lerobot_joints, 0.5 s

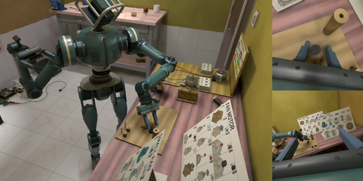R joints 1 42 76 139 -69 86 -2, 282 -352 380, 85 53 -7, 53 -85 -2, 110. L joints 76 26 -86 92 -137 76 75, 590 92 60, 58 4 -82, 8 -100 1, 42. Torso joints 477. Base. Camera 1212 -329 804, -73 37 -57, 44 90 3
{"right_j1.pos": 1.2, "right_j2.pos": 42.1, "right_j3.pos": 75.6, "right_j4.pos": 138.8, "right_j5.pos": -68.8, "right_j6.pos": 86.1, "right_j7.pos": -1.8, "right_grip.pos": 100, "left_j1.pos": 75.6, "left_j2.pos": 26.4, "left_j3.pos": -86.0, "left_j4.pos": 92.1, "left_j5.pos": -136.6, "left_j6.pos": 76.4, "left_j7.pos": 75.2, "left_grip.pos": 38, "t1.pos": 476.8, "forward.pos": 0.0, "left.pos": 0.0, "turn_left.pos": 0.0}

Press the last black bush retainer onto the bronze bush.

{"right_j1.pos": 1.1, "right_j2.pos": 41.8, "right_j3.pos": 75.7, "right_j4.pos": 138.9, "right_j5.pos": -68.8, "right_j6.pos": 86.2, "right_j7.pos": -2.0, "right_grip.pos": 100, "left_j1.pos": 73.8, "left_j2.pos": 26.1, "left_j3.pos": -88.4, "left_j4.pos": 90.8, "left_j5.pos": -138.7, "left_j6.pos": 73.5, "left_j7.pos": 76.9, "left_grip.pos": 38, "t1.pos": 477.8, "forward.pos": 0.0, "left.pos": 0.0, "turn_left.pos": 0.0}
